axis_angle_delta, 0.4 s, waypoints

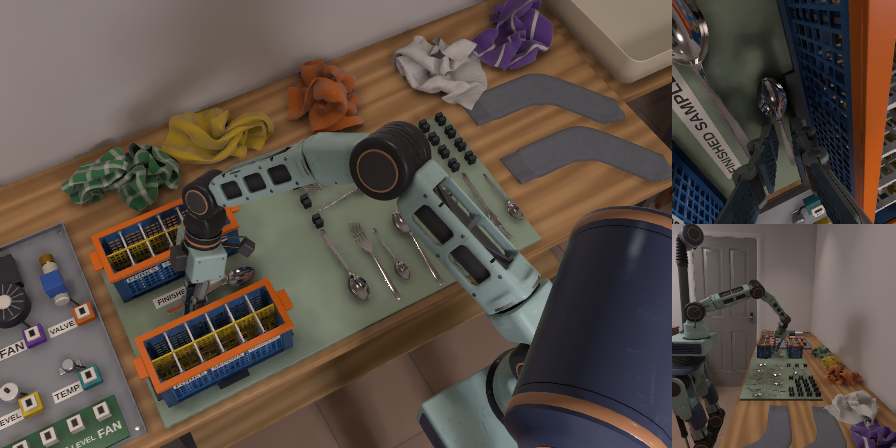R 488 405 889, -22 35 -91, -97 2 25, 16. Base. Camera -107 456 2134, 44 -27 -86, -49 -87 2

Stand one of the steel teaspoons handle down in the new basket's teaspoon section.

position: -0.2 0.0 -0.9; rotation: 0.23 -0.93 -0.29 0.1
base: 0.0 0.0 0.0
